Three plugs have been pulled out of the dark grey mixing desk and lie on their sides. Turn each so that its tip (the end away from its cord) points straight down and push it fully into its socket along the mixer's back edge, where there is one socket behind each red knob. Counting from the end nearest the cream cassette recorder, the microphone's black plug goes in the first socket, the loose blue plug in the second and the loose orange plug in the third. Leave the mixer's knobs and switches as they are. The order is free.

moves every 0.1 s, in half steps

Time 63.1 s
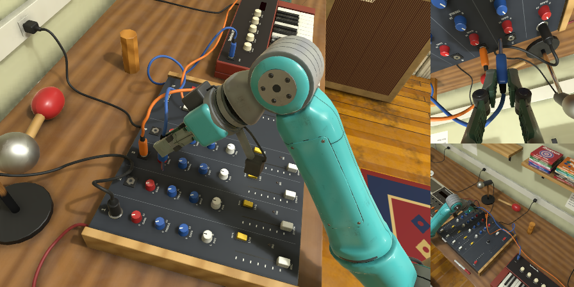C550 R489602330440578516458486410014

R445528476531478504500
R451522491515490504500
R462514499
R474508502
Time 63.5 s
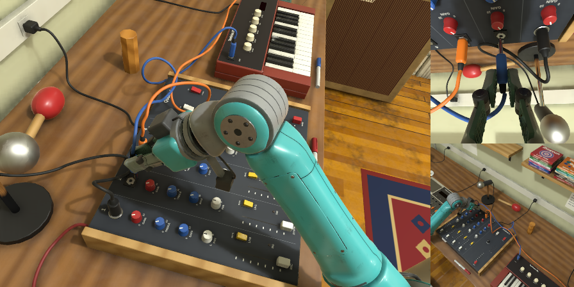C550 R478608326436574522468500405014

R488502504
hold
hold
R502496499
hold
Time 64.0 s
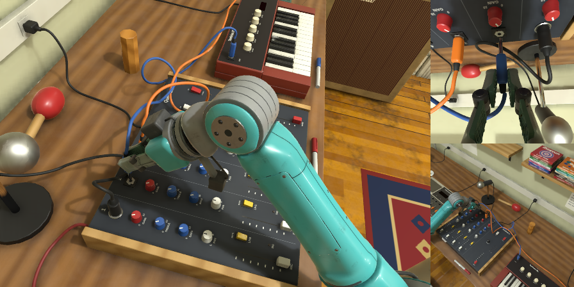C550 R477608327436574521468500405014

R502500499501500502500
R503508501505500509500
R504512503506500513500
R503512501
